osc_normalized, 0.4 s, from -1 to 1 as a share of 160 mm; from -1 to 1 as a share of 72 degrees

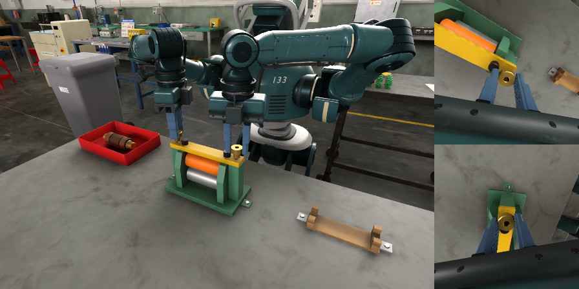R 475 -83 1009, 0 0 -100, -94 -35 0, 26. L 474 87 1008, 0 0 -100, -29 96 0, 26. Base. Camera 912 302 1294, -74 -45 -50, -51 86 -2

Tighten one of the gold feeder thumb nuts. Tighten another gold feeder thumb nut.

[0.000, 0.001, -0.001, 0.005, 0.007, -0.713, 1.00, 0.002, 0.000, -0.002, 0.001, -0.004, -0.711, 1.00, 0.000, 0.000, 0.000]
